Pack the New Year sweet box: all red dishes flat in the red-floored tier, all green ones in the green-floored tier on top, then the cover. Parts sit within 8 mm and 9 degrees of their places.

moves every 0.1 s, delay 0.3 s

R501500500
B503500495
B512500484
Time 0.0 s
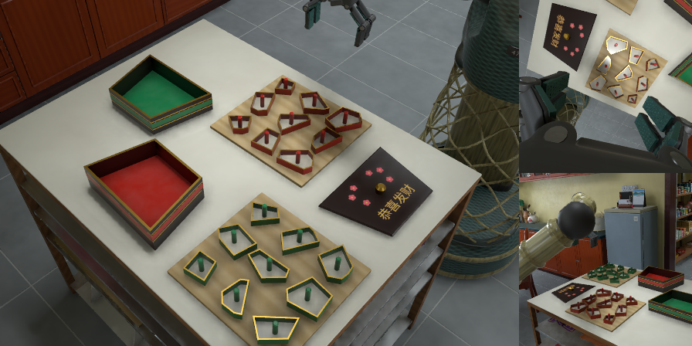C548 R545675515500600499416500554112e541624635

B524499468
R497501499 B535499452
R497501501 B543498442
B549497434
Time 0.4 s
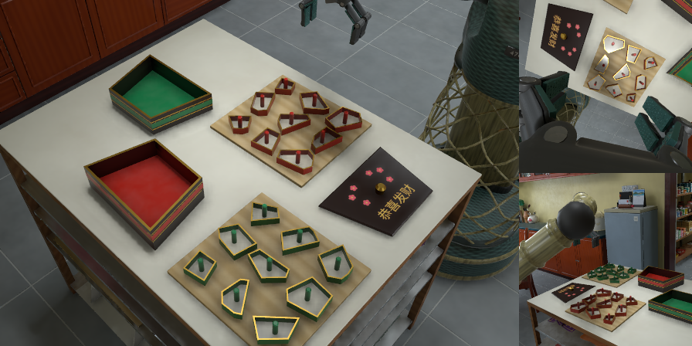C548 R539675519500600499419500559112e540624638

B551497430
B551497432
B547497437
R501499500 B540498446
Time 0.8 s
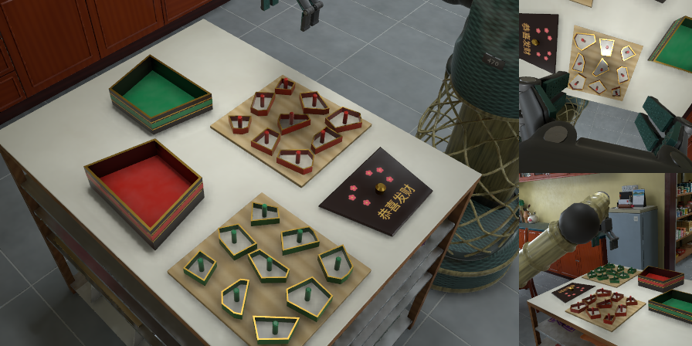C548 R512675537500600499432500573112e537625654

B531499459
R502498499 B520499474
R502499498
R503499498
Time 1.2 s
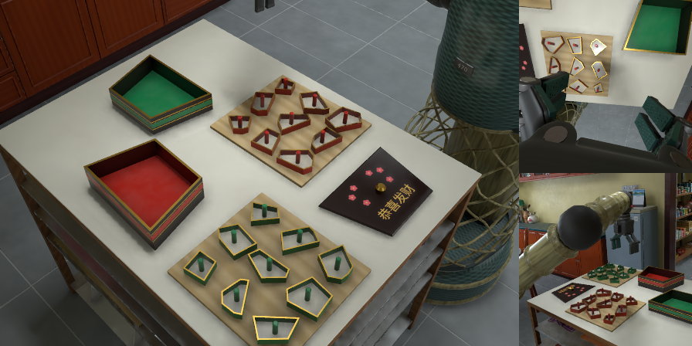C548 R494675554500600499443501582112e537625665

R503498498
hold
hold
hold
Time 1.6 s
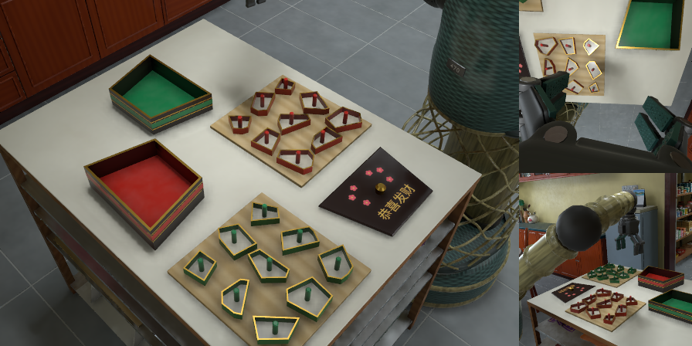C548 R492675557500600499446500584112e536624668

hold
hold
hold
hold
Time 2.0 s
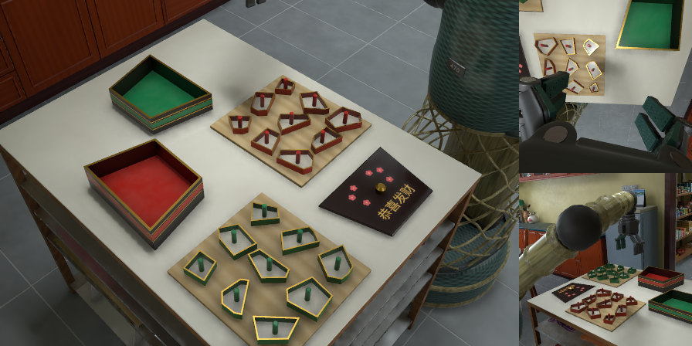C548 R491675557500600499446500584112e536624668

R510500497500499500500
R522499494500498500500
R536499491500495500500
R546499488500492500500e505495501
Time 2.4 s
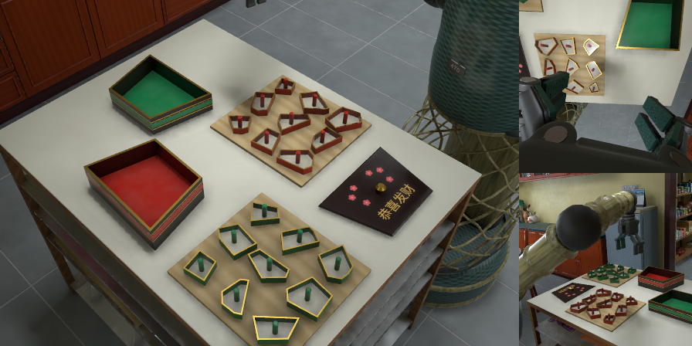C548 R492675557500600499446501584112e537624668

R550501487500490500500e504495500
R550503487501489499500e503494498
R548509488501489499500
R543516489500489499500
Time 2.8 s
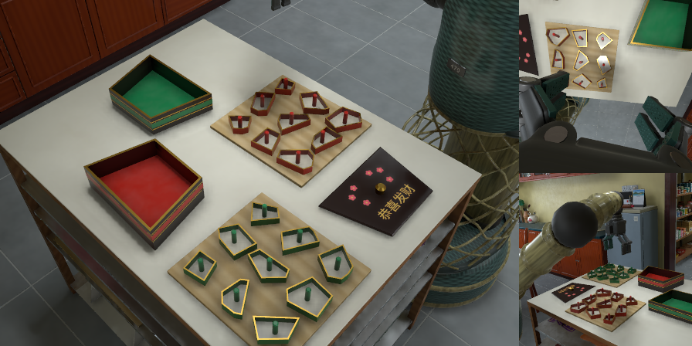C548 R508675553499600499439500579112e539622669

R531522492500492499500
R519525495500495499500
R509521498e493507499
R504515499500499499500
